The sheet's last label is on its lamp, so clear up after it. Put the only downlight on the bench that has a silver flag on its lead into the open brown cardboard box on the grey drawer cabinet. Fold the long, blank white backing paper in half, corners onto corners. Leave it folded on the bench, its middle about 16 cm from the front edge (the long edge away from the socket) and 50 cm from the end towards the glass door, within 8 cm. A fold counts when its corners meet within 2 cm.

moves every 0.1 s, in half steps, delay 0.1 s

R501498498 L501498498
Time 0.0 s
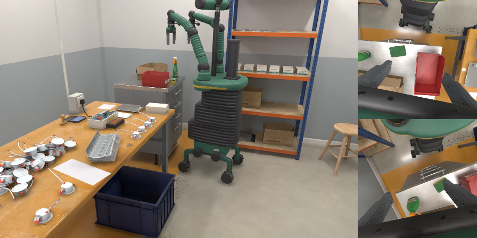C521 R531564961500600500457500409110e598527936 L482564917500600500458500409110e531535871

B499503504
B495510513
B490520525
B485529538
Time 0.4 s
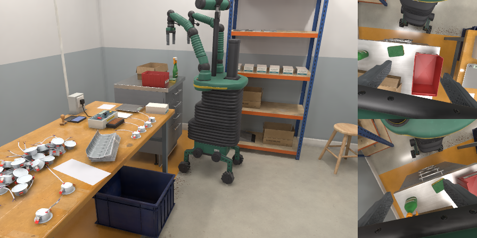C521 R529565959500600499460499408110e597527934 L481564913500600499460499408110e531535867

B480537549
B476544558
L504496489 B473550566
R505496496 B470553571
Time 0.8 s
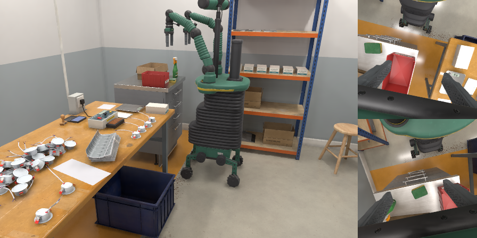C521 R520565926500600500475500403110e592527917 L480564873500600500475500403110e536535841

B469554574
B469555575
B469554573
B471551568
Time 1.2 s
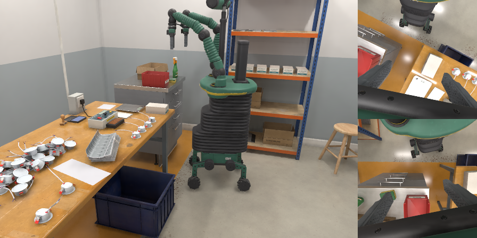C521 R517564876501600500501500400110e588527882 L491564814500600500501500400110e556535794

B474546562
B478540554
B482533544
B487525533
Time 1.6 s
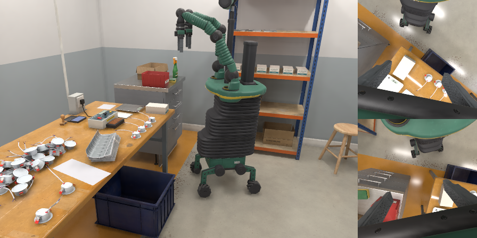C521 R522564845500600501516501401110e590527865 L506564780500600501516501401110e570535773

L498498512 B492515520
B498506509
B503506508
B508513517
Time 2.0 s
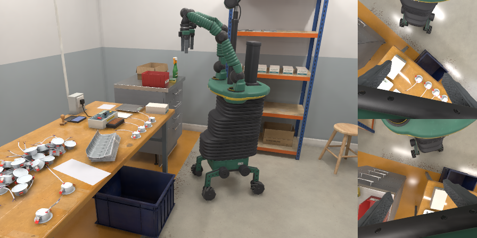C521 R524564835500600500521500402110e592527857 L512564770500600500521500402110e578535764

B513523530
B518532541
B522540551
B525546560
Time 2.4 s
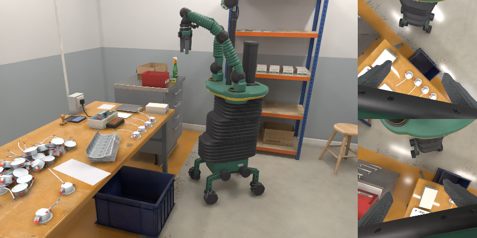C521 R517565816500600499531499405110e585527844 L512564749500600499531499405110e580535751

B527551567
B529554572
B529556575
B529556576
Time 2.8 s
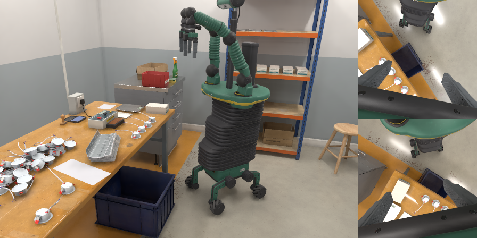C521 R514565768500600500551500414110e573527813 L522564702500600500551500414110e587535720

B529556574
B528553570
B526549565
B523543558
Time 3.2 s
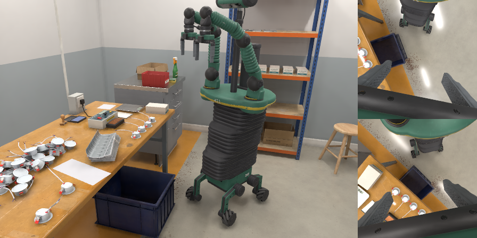C521 R520565719500600501569500427110e568527777 L543564657500600500569500427110e603535689

B520536548
B516528538
B511519526
B506510514
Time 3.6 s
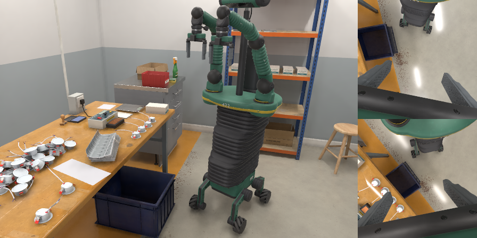C521 R530564690500600501578501437110e570527752 L562564631500600501578501437110e617535671

B503503505
B504500501
B509500501
B514501502
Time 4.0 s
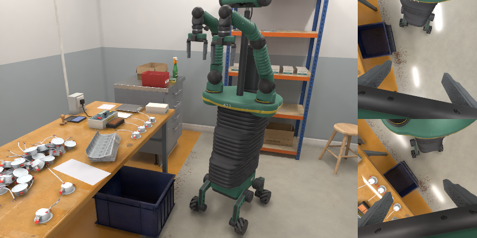C521 R530564688500600500579500439110e570527747 L563564630500600500579500439110e619535667

B519502504
B524503505
B529502506
B534502507
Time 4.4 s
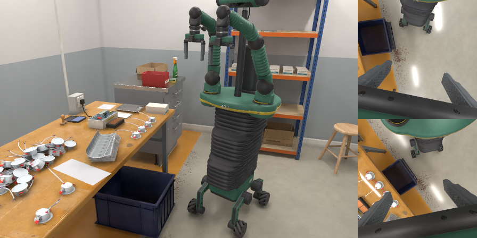C521 R526564678500600500580500440110e565527739 L559564620500600500580500440110e615535660

B538503508
B542503510
B546503511
B550504511
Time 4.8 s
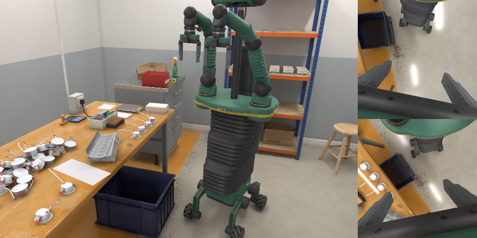C521 R517564661500600500581500442110e555527724 L552564604500600500581500442110e608535646

B554505512
B557505513
B560505513
B563505514
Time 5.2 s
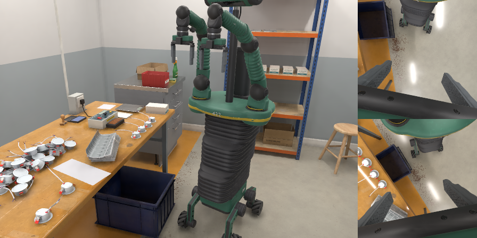C521 R507564637500600500584500445110e543527702 L543564581500600500584500445110e598535626

B565505514
B567505515
B569506516
B571506516
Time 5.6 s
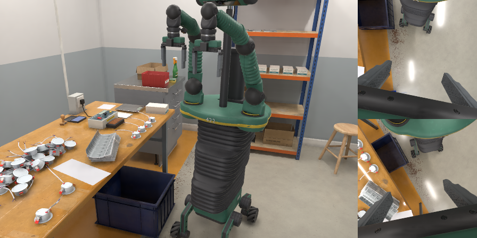C521 R495564607500600500586500449110e528527675 L534564554500600500586500449110e587535601

B572506516
B573506516
B573506516
B573506516
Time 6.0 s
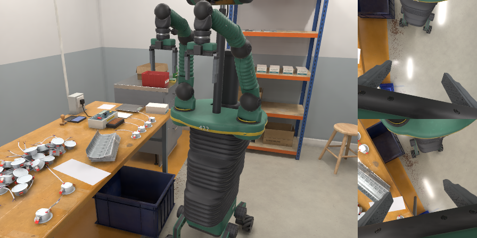C521 R484565574500600500588500453110e514527643 L526564522500600500588500453110e576535573

B573506516
B572506516
B571506516
B570506516
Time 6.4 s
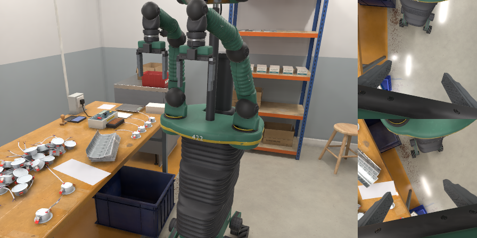C521 R474565540500600500591500458110e501527611 L518564491500600500591500458110e566535544

B568506515
B566506515
B565506514
B562505514
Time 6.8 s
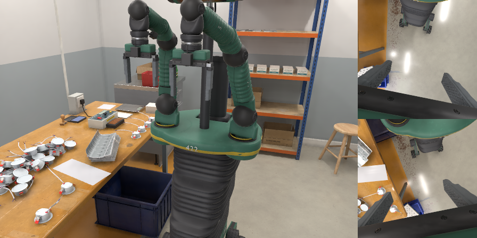C521 R467565508500600500593500462110e490527580 L514564461500600500593500462110e559535516

B559505513
B556505512
B552504512
B548504511
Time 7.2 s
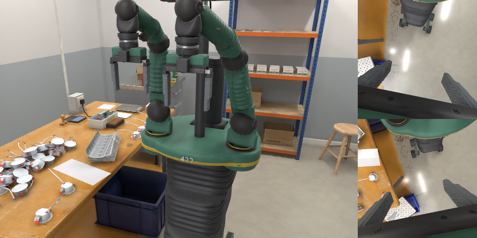C521 R462565480500600500594500466110e482527552 L510564435500600500594500466110e553535491

B545504510
B541503509
B537502508
B532502507
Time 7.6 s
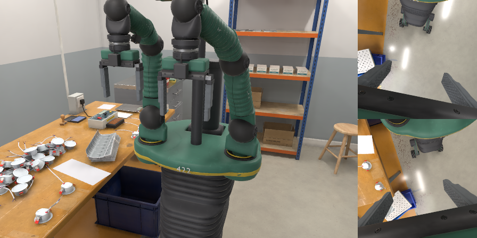C521 R459565459500600500595500469110e477527531 L509564416500600500595500469110e550535472

B527502506
B523502505
B518502504
B513501503
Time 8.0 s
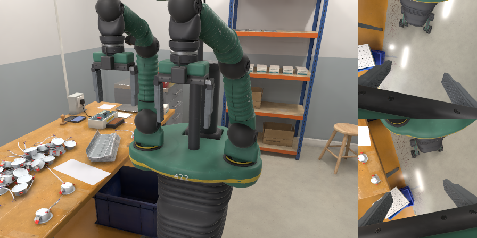C521 R457564447500600500595500470110e473527518 L508564404500600500596500470110e548535460

B508500502
hold
hold
hold
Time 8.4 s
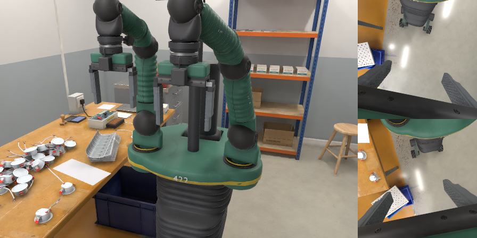C521 R457565444500600500596500471110e472527514 L508564401500600500596500471110e547535457

hold
hold
R489510503500502500478
R475524509500506500500
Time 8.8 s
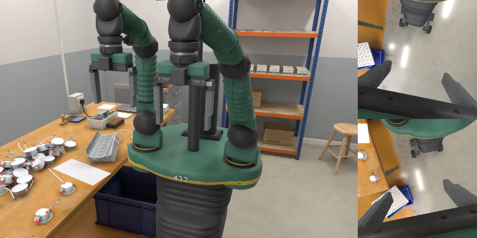C521 R457565444500600500596500471110e472527514 L508564402500600500596500471110e547535457

R455542516500510500500
R438556521500514500500
R426568523499516502500
R421572523499516502500
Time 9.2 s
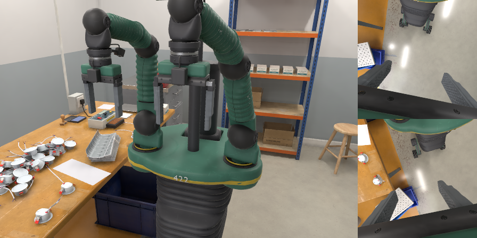C521 R446575447501600501593500463088e473528517 L508564402500600500596500471110e547535457

R421574523499518502500
R421574523499518502500
R421574523499518502500
R421572523499518502500
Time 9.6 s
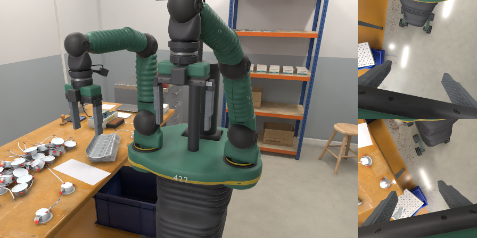C521 R429592452501600500587500452088e472528517 L508564402500600500596500471110e547535457

R421574523499518502500
R421574523499516502500
R421574523501516503500
R421574523501518503500
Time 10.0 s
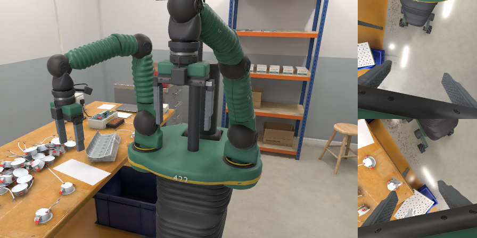C521 R412608456501600500581499441088e468528511 L508564402500600500596500471110e547535457

R421574523499518502500
R421574523499518502500
R419574522499518502500
R420574520499518502500
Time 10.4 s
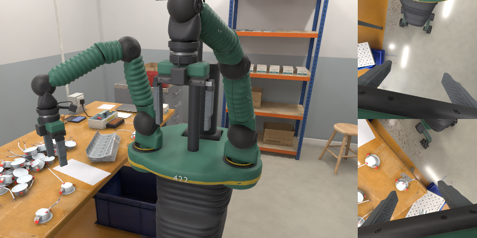C521 R395624460501600501572499431088e458529502 L508564402500600500596500471110e547535457

R422576521500516504500
R427578521500516504500
R435584519498514503500
R446592516499512502500
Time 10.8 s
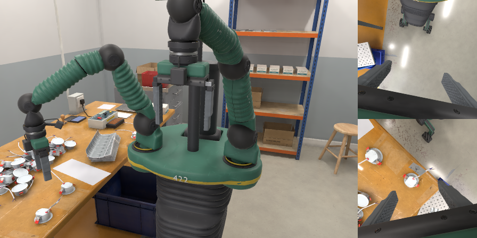C521 R379641465501600501564500423088e445535492 L508564402500600500596500471110e547535457

R460600510499508502500
R477604505499506502500
R490602501
R498594499
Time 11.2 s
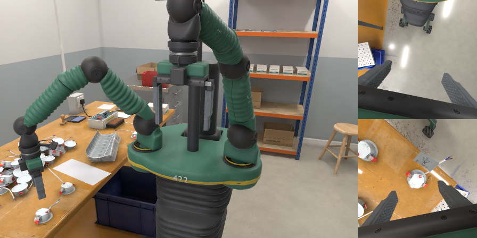C521 R372663467502600501559500419088e431545485 L507564402500600500596500471110e547535457

R501570498
R503544499
R503520499
hold
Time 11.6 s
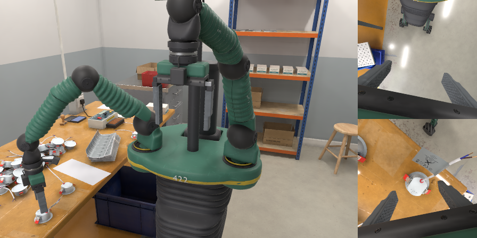C521 R371677467501600501559500419088e424552481 L507564402500600500596500471110e547535457

hold
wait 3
R504494500
R504492500
hold
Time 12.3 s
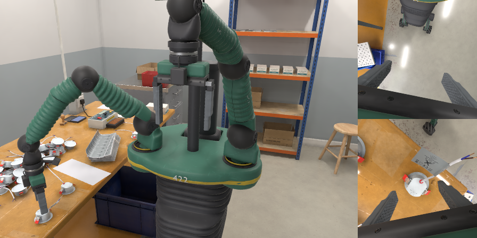C521 R372677466501600500559500419088e424552481 L508564402500600500596500471110e547535457

hold
hold
R499512502
R497530501
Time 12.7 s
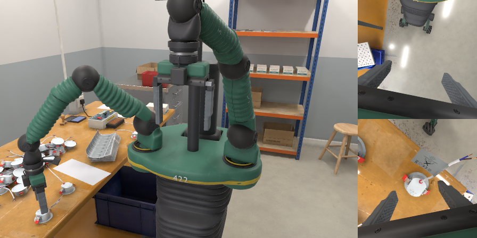C521 R372677466501600500559500419088e424552481 L508564402500600500596500471110e547535457

R497542501
R497544501
R500540500
R502530501
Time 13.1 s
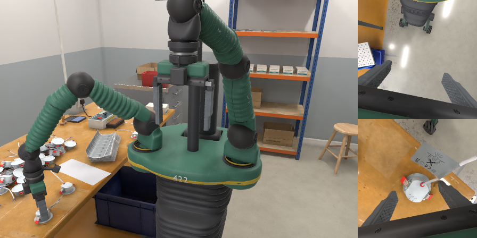C521 R371686466501600500559500419088e420557479 L507564402500600500596500471110e547535457

R502514501
R502502501
hold
hold
R502496501499500502460
